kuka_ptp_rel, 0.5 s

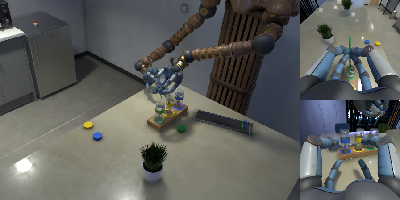R joints 84 37 -92 97 125 -62 49, 644 -175 129, 28 96 0, 68 -20 -70, 97, tips 0 -58 179, 59 0 179, 0 58 179, -59 -1 179. L joints 18 100 -113 103 25 -74 -115, 875 -16 269, 91 2 -41, 31 -70 64, 7, tips 0 14 177, 14 -1 177, 1 -13 177, -13 1 176. Torso joints 516. Base. Camera 1910 758 1123, -63 -51 -58, -66 75 6

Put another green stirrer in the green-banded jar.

R: PTP_REL {A1 0.05, A2 -0.01, A3 -0.04, A4 0.05, A5 -0.02, A6 0.01, A7 0.00}
R: GRIP(97.7)
L: PTP_REL {A1 -1.27, A2 -3.91, A3 -2.96, A4 -1.07, A5 -5.27, A6 -1.41, A7 2.61}
L: GRIP(0.0)
L: SET_thumb({thumb_x 0.0, thumb_y 1.6, thumb_z 1.3})
L: SET_index({index_x 2.1, index_y -1.3, index_z 1.1})
L: SET_middle({middle_x 1.4, middle_y -2.5, middle_z 1.0})
L: SET_ring({ring_x -2.0, ring_y 1.1, ring_z 1.2})
